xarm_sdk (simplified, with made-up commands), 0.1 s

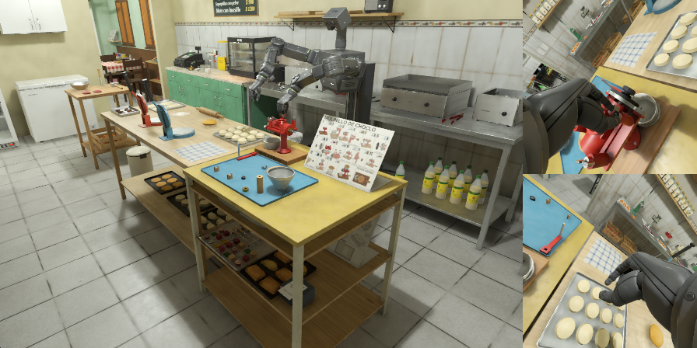R 568 -118 280, 0 1 -100, 99 17 0, 5, tips 13 27 105, 13 52 105, 6 37 62, -8 34 55, -18 33 50. L 474 108 235, 0 0 -100, -100 3 0, 4, tips 13 -27 104, 13 -52 105, 5 -36 62, -8 -34 56, -18 -33 50. Base. Camera 1210 1940 765, -28 -86 -42, -95 32 -3
right.set_servo_cartesian([567.6, -118.1, 280.1, 179.7, -0.5, 99.8])
right.set_gripper_position(52)
right.move_thumb(12.6, 26.6, 104.8)
right.move_index(13.3, 51.9, 105.4)
right.move_middle(5.6, 36.5, 62.4)
right.move_ring(-8.3, 33.9, 55.3)
right.move_little(-17.8, 32.6, 49.8)
left.set_servo_cartesian([474.2, 107.8, 235.5, -180.0, 0.1, -91.5])
left.set_gripper_position(45)
left.move_thumb(12.8, -27.4, 104.0)
left.move_index(12.8, -52.2, 105.2)
left.move_middle(5.3, -36.5, 62.4)
left.move_ring(-8.3, -33.5, 55.9)
left.move_little(-18.0, -33.1, 50.3)
base.move(0.0, 0.0, 0.0)

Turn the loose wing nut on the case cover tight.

right.set_servo_cartesian([568.1, -117.9, 279.8, 179.8, -0.4, 99.8])
right.set_gripper_position(55)
right.move_thumb(12.6, 26.5, 104.8)
right.move_index(13.2, 52.1, 105.5)
right.move_middle(5.5, 36.5, 62.5)
right.move_ring(-8.3, 33.8, 56.0)
right.move_little(-17.4, 32.7, 49.3)
left.set_servo_cartesian([474.7, 107.9, 233.0, -180.0, 0.1, -105.3])
left.set_gripper_position(68)
left.move_thumb(12.4, -26.1, 104.2)
left.move_index(12.6, -52.6, 105.3)
left.move_middle(5.2, -36.5, 62.3)
left.move_ring(-8.3, -33.6, 55.7)
left.move_little(-17.9, -33.1, 50.5)
base.move(0.1, 0.0, 0.0)
